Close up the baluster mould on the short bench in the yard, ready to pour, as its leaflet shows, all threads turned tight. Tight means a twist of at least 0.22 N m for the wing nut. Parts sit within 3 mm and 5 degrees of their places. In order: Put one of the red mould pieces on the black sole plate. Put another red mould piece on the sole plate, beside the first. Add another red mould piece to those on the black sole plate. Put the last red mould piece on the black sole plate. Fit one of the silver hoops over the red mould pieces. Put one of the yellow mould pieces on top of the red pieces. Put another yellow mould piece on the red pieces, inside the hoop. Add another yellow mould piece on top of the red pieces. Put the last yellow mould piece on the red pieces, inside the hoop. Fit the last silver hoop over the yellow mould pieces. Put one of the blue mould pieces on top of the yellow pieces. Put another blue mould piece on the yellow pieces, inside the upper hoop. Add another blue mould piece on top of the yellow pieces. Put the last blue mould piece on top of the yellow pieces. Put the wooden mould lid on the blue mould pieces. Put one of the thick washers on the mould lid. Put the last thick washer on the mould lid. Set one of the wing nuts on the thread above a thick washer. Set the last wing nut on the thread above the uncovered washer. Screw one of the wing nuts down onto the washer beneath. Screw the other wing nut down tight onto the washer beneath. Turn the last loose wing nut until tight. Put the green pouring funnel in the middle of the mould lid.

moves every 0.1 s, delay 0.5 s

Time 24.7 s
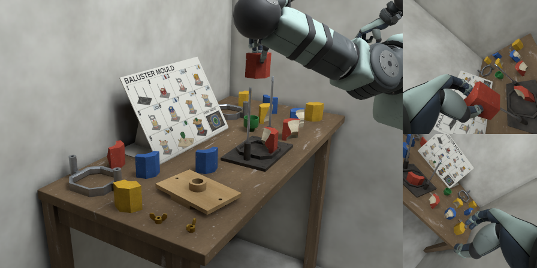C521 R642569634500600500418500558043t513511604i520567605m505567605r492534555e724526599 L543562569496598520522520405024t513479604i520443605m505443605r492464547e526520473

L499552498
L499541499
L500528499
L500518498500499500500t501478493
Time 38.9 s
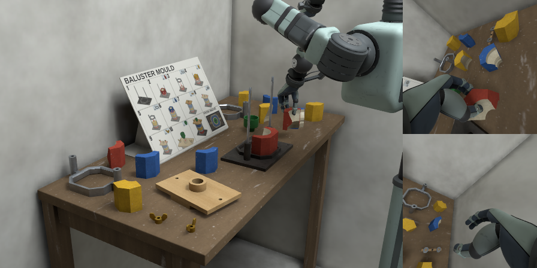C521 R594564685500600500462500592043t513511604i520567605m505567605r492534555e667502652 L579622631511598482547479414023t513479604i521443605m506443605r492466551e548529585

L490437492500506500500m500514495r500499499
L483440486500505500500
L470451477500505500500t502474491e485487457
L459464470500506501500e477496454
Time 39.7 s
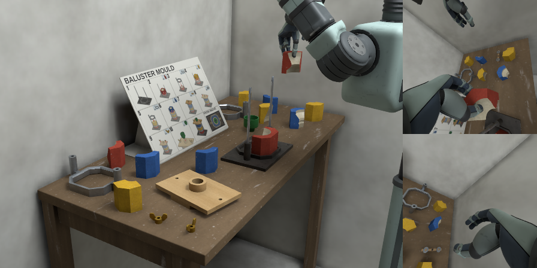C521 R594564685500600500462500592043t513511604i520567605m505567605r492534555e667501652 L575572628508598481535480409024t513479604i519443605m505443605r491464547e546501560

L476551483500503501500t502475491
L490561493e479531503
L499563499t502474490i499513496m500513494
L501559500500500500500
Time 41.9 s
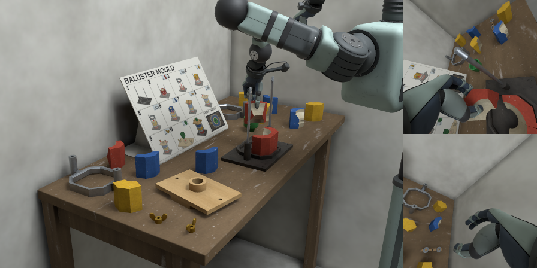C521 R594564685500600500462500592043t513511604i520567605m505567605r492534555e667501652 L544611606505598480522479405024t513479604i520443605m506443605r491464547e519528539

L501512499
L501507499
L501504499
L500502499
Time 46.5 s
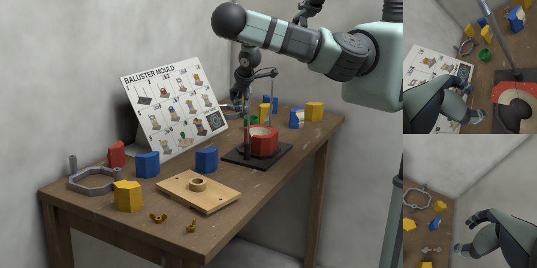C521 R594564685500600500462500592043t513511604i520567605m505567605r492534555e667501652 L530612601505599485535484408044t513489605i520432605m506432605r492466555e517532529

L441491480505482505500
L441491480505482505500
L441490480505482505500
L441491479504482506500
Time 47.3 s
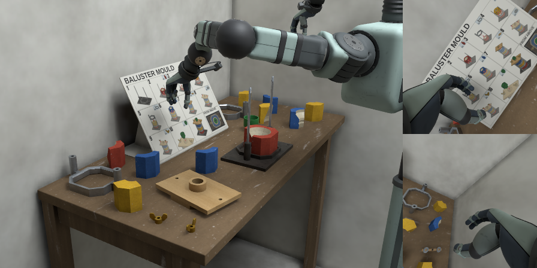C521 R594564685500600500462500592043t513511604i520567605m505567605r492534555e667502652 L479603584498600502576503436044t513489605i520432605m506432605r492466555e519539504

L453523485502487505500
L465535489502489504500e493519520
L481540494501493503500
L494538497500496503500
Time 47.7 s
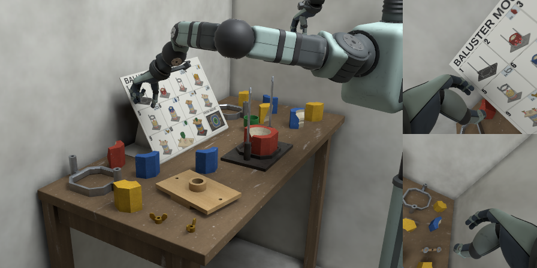C521 R594564685500600500462500592043t513511604i520567605m505567605r492534555e667502652 L453600575489599505590512457044t513489605i520432605m506432605r492466555e518539505

L501528500
L502518500
L502509501501500500500
L502505501
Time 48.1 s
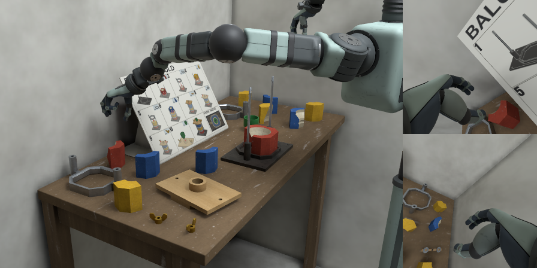C521 R594564685500600500462500592043t513511604i520567605m505567605r492534555e667502652 L435608569482598505594518473044t513489605i520432605m506432605r492466555e515543514

L501503500
hold
hold
hold
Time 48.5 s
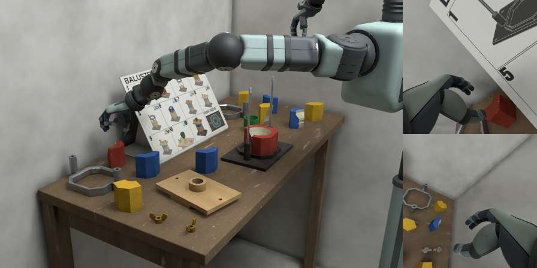C521 R594564685500600500462500592043t513511604i520567605m505567605r492534555e667501652 L433621568480598505595521476044t513489605i520432605m506432605r492466555e514549517

hold
hold
L502500500
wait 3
L503508499
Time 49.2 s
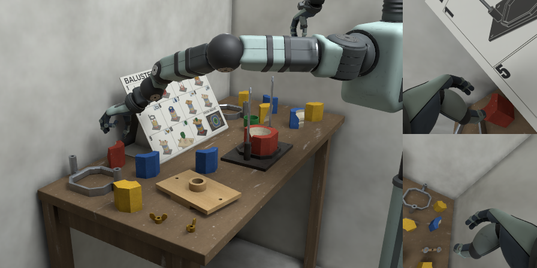C521 R594564685500600500462500592043t513511604i520567605m505567605r492534555e667501652 L433622568480598505595521476044t513489605i520432605m506432605r492466555e514549518

L505518499
L505524499
L504525499t500498500i500502500m500502500
L502522499t500497500
L502517499t501487499i500506500m500506499r500500499
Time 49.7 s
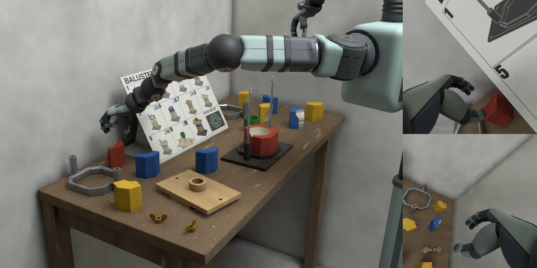C521 R594564685500600500462500592043t513511604i520567605m505567605r492534555e667501652 L433622569480598505595521476044t513489605i520432605m506432605r492466555e514549517

L501509500t500498500i500502500m500503500r500500501
Lt500497500i500504500m500505500
Lt499497500i500505500m500505500r500500501
Lt500496500m500505500
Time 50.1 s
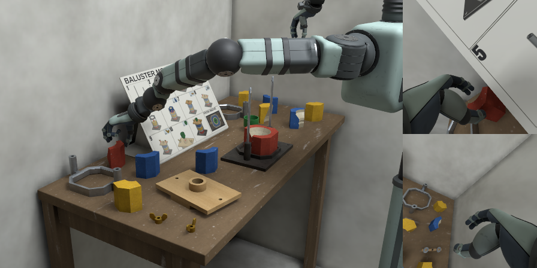C521 R594564685500600500462500592043t513511604i520567605m505567605r492534555e667501652 L435630568480598505595521476044t513489605i520433605m506432605r492466555e514553519

Lt500496500i500505500m500505500
Lt500499500i500501500m500501500
Lt501485496i499507498m499507497r500500498
Lt503472489i498513496m499513494
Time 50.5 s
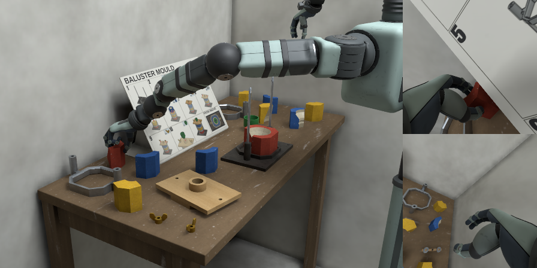C521 R594564685500600500462500592043t513511604i520567605m505567605r492534555e667501652 L435635568480598505595521476033t513482604i520436605m505437605r492466555e514555521

Lt504466485i498517495m499517493r500500497
L501499499
L501493499i499518494m499518492r500500498
L501485500500501500500t503472489i499516496m500516494r500500498
L501473500500503500500t503471488i498516495m500516493r500500498
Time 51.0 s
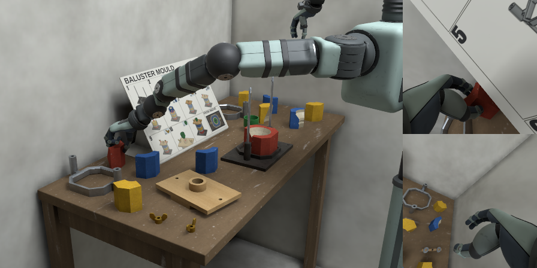C521 R594564685500600500462500592043t513511604i520567605m505567605r492534555e667501652 L435635568480598505595521476027t513480605i520441605m506441606r492466556e514555520

L501463499500507500500i498516495r500500498
L502453499500514500500i498515495r500500498
L503446499500522500500t502473489i499514495m499514494r500500498e506485474
L508441499500528501500t502474490i499514496r500499498e508484473
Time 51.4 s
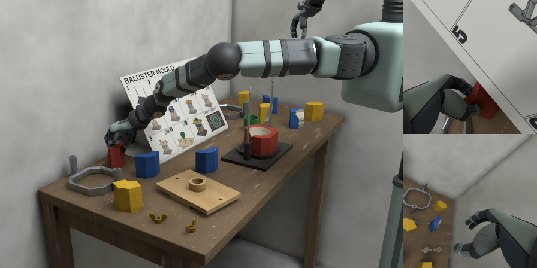C521 R594564685500600500462500592043t513511604i520567605m505567605r492534555e667501652 L435635568480598505595521476023t513477604i519442605m505441605r492466553e514555520

L515441500500531501500t502475490i499513496m499513495r500499498e508483478
L525447504500532501500e507486483
L534456506500533500500t502475491r500499499
L542468507500533500500
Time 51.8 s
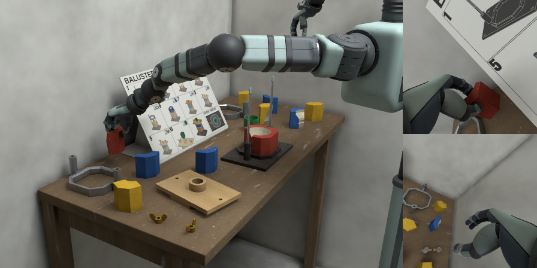C521 R594564685500600500462500592043t513511604i520567605m505567605r492534555e667501652 L435620568481598507592520466023t513477604i520442605m506442605r492466550e515548513

L546479509500533500500
L549490509500533500500
L550497510499533500500
L550501510499533500500
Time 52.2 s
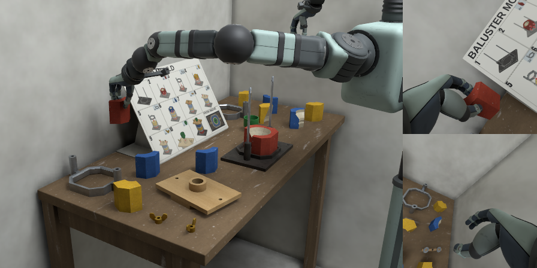C521 R594564685500600500462500592043t513511604i520567605m505567605r492534555e667501652 L441596569486598515568521430023t513478604i520442605m506442605r492465548e519541503

L549504510500533500500t503474490
L550504510500533500500
L551505510499533500500
L551505511499533500500t503473489m499514494
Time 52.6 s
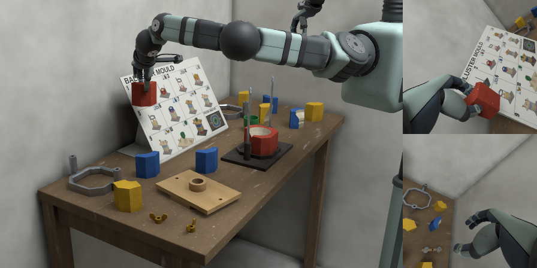C521 R594564685500600500462500592043t513511604i520567605m505567605r492534555e667502652 L457586573493598519533521408023t512478604i520442605m506442605r492464547e521539498

L552505511500533499500
L553505511500532499500
L554506511499532500500e496490523
L557509512500533500500
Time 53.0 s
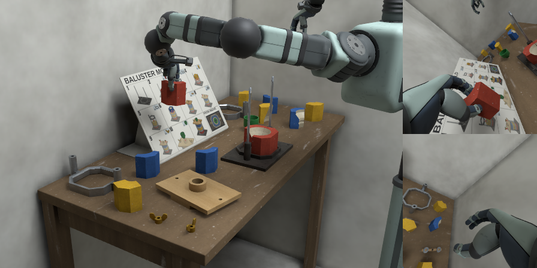C521 R594564685500600500462500592043t513511604i520567605m505567605r492534555e667502652 L480587578503598520481521404023t512478604i520442605m506442605r492464547e521537499

L558513513500532500500
L554520512500529500500
L547526510500525500500
L530532506500518500500
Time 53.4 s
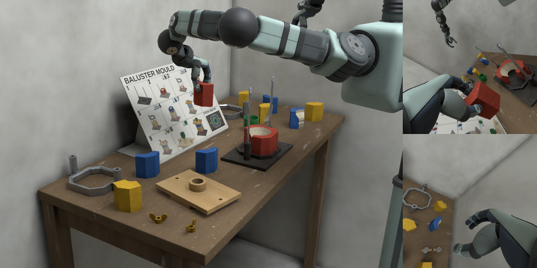C521 R594564685500600500462500592043t513511604i520567605m505567605r492534555e667501652 L502589583513598516438521424023t512478604i520442605m506442605r492464547e520532505

L514533502500510500500
L504526500500504499500t504472489i498514496m499515494
L501517499
L500509499
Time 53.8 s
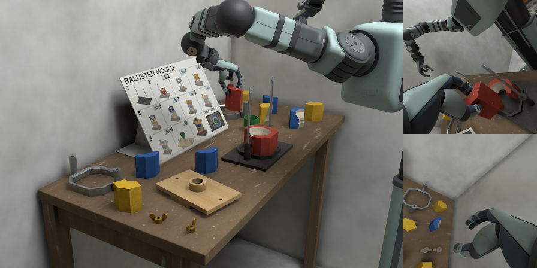C521 R594564685500600500462500592043t513511604i520567605m505567605r492534555e667501652 L523593588518598509413520456023t512478604i520442605m506442605r492464547e519528517

L501505499
L501502500
Lt503473490
L500500499
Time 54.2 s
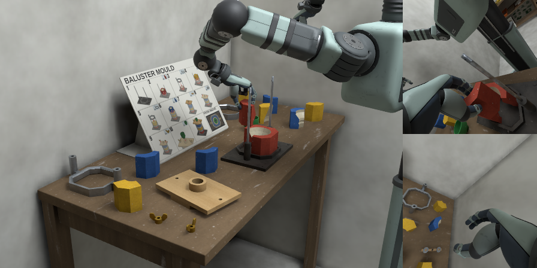C521 R594564685500600500462500592043t513511604i520567605m505567605r492534555e667501652 L534607590520598504405521477023t512478604i520442605m506442605r492464547e517531527

hold
hold
L501500500t503474490i499513496m499513495
L501501500
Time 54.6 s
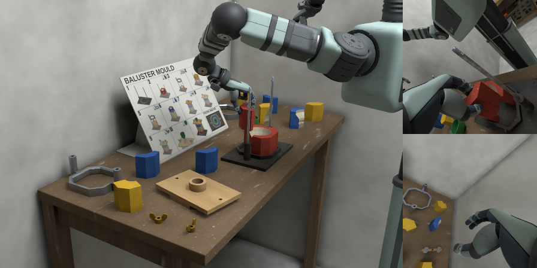C521 R594564685500600500462500592043t513511604i520567605m505567605r492534555e667501652 L534610590521598505405521477023t513478604i520442605m506442605r492464547e517532528

L501506500499501500500
L502513499498501500500
L502519499
L502522500
L501524500500500499500
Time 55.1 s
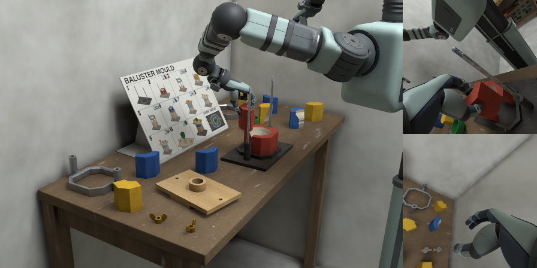C521 R594564685500600500462500592043t513511604i520567605m505567605r492534555e667501652 L534610590521598505405521477023t513478604i520443605m506442605r492464547e517532528

L501524499e497517507
L501518499501500499500
L501511500
L501506500
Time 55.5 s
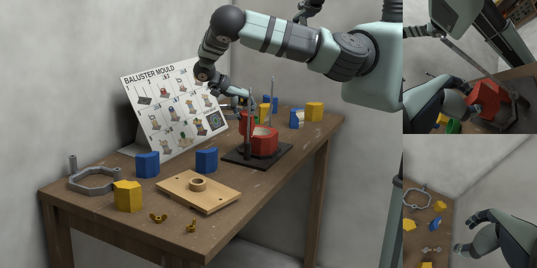C521 R594564685500600500462500592043t513511604i520567605m505567605r492534555e667501652 L534615590521598503405521477023t513478604i520443605m506442605r492464547e516534531

L501504499
L501502499
L501502500
L501501500
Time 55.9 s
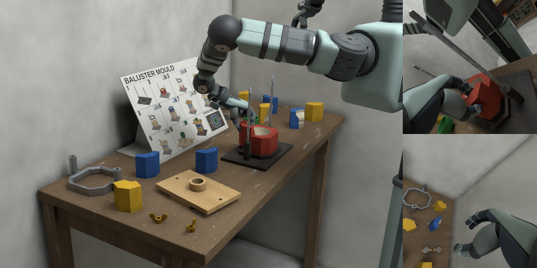C521 R594564685500600500462500592043t513511604i520567605m505567605r492534555e667502652 L534625590522597503405522478023t513478604i520443605m506442605r492464547e515540533

hold
hold
L502504499500499499500
L502507499499499498500
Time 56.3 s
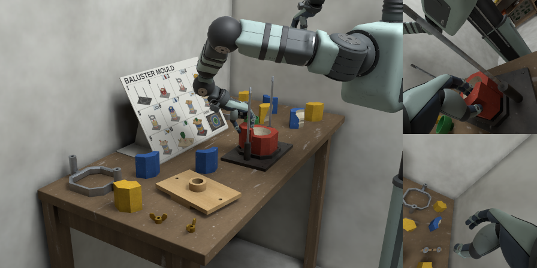C521 R594564685500600500462500592043t513511604i520567605m505567605r492534555e667501652 L535626590522597503405522478023t513478604i520443605m506442605r492464547e515541534

L501509499
L501508500
L502506500500500501500
L502504500
L501504500500500502500
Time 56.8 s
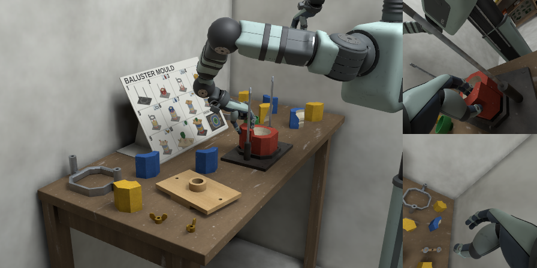C521 R594564685500600500462500592043t513511604i520567605m505567605r492534555e667501652 L535627590523597503405523477023t513478604i520443605m506442605r492464547e515542534

L501504499t502481494i499509498m499510497
L501502499500500501500t501493498i500503499m500503499
Lt500501500i500499500m500499500
hold
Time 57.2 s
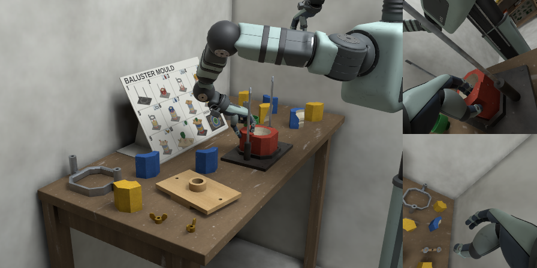C521 R594564685500600500462500592043t513511604i520567605m505567605r492534555e667502652 L535630590523597502406523477023t513478604i520443605m506442605r492464547e514544535

Lt500501500
Li500499500m500499500
Lt500502500i500497500m500497500
Lt500507500i500493500m500493500r500501502
Lt500509500i500492500m500492500r500501504
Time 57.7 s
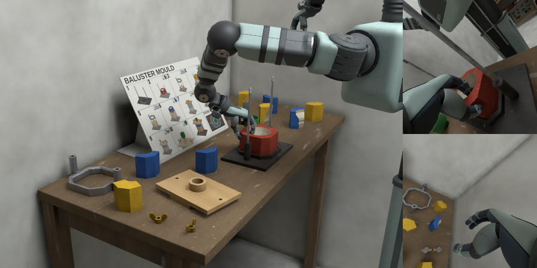C521 R594564685500600500462500592043t513511604i520567605m505567605r492534555e667502652 L535632590521598502405521477027t513480604i520441605m506441606r492464547e514544536

Lt500507500i500495500m499495500r500502505
Lt500503500r500501505
Lr500501504
Lr500500503
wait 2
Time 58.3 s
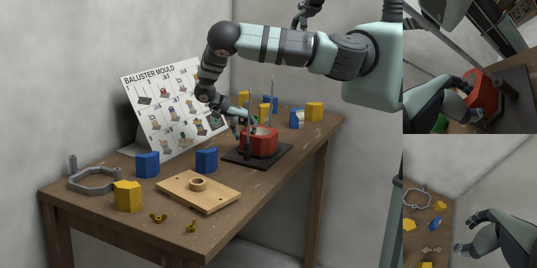C521 R594564685500600500462500592043t513511604i520567605m505567605r492534555e667502652 L535631590521598502405521477042t513487604i520433605m506433606r492465550e514544536

L501500500
hold
hold
L501500499
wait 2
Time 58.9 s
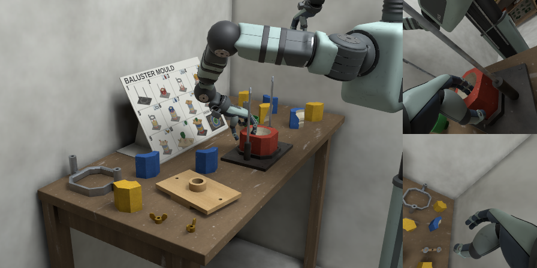C521 R594564685500600500462500592043t513511604i520567605m505567605r492534555e667502652 L535631590521598502405521477044t513489604i520433605m505432606r492466555e514544536

hold
hold
L500501499
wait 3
L501493499
L501484499t500498500i500502500m500502500
L501475500t500496500i499502500m500502499
L501469499t500488499i499506500m500506499r500500498
L500463499t500499500i500501500m500501500r500500501
L501458499r500500501
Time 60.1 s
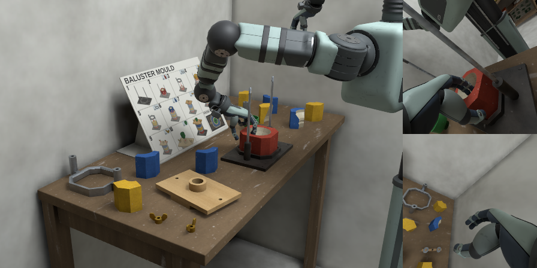C521 R594564685500600500462500592043t513511604i520567605m505567605r492534555e667502652 L535631590521598502405521477044t513489604i520433605m505432606r492466555e515544536

L501453499r500500501e505480487
L501452499e506481488
L501455499e507481490
L501458499e507482493
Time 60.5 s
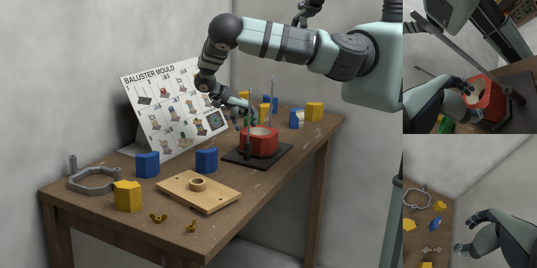C521 R594564685500600500462500592043t513511604i520567605m505567605r492534555e667502652 L535621590521598502405521476037t513485604i520435605m505435605r492466555e515538532

L501464499
L501470499
L501478499
L501484500
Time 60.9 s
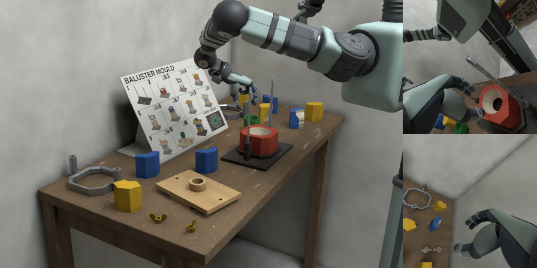C521 R594564685500600500462500592043t513511604i520567605m505567605r492534555e667501652 L535604590521598503405521476038t513486604i520435605m505435605r492466556e518529526

L501492500
hold
hold
hold
